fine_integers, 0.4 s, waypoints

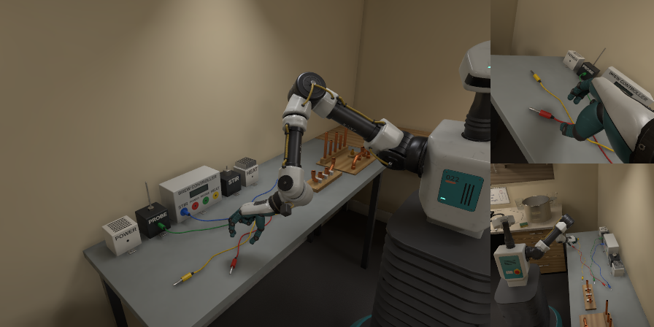R 457 -459 85, 32 -18 -93, 45 -83 32, 47, tips 15 16 124, 24 78 125, 6 78 125, -10 40 66, -21 39 59. Base. Camera 977 94 661, -64 -65 -40, -70 71 -4
45664,-45903,8502,27510,7401,3839,4697,1485,1587,12411,2409,7776,12527,639,7793,12509,-967,4039,6595,-2119,3901,5944,0,0,0

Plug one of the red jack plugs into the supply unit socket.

45947,-45902,8329,27530,7415,3782,4778,1490,1523,12412,2411,7846,12506,706,7796,12500,-969,4045,6604,-2099,3905,5905,116,-31,-1
